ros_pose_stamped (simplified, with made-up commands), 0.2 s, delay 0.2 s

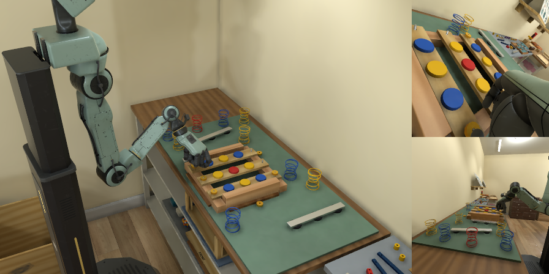R 460 -75 79, 0 0 -100, 33 -94 0, 26, tips 21 24 128, 22 88 130, 8 52 87, -13 48 78. Camera -312 -1288 1112, 48 71 -52, 83 -56 -1
pose: {position: {x: 0.4596, y: -0.0750, z: 0.0793}, orientation: {x: 0.986, y: 0.166, z: -0.001, w: 0.000}}
gripper: {position: 0.0264}
thumb: {thumb_x: 0.0212, thumb_y: 0.0245, thumb_z: 0.1283}
index: {index_x: 0.0220, index_y: 0.0880, index_z: 0.1301}
middle: {middle_x: 0.0081, middle_y: 0.0519, middle_z: 0.0874}
ring: {ring_x: -0.0134, ring_y: 0.0482, ring_z: 0.0780}

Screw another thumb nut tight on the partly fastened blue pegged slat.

pose: {position: {x: 0.4865, y: -0.1516, z: 0.1048}, orientation: {x: 0.956, y: 0.293, z: -0.002, w: 0.002}}
gripper: {position: 0.0275}
thumb: {thumb_x: 0.0214, thumb_y: 0.0238, thumb_z: 0.1284}
index: {index_x: 0.0216, index_y: 0.0888, index_z: 0.1300}
middle: {middle_x: 0.0081, middle_y: 0.0522, middle_z: 0.0891}
ring: {ring_x: -0.0134, ring_y: 0.0482, ring_z: 0.0796}
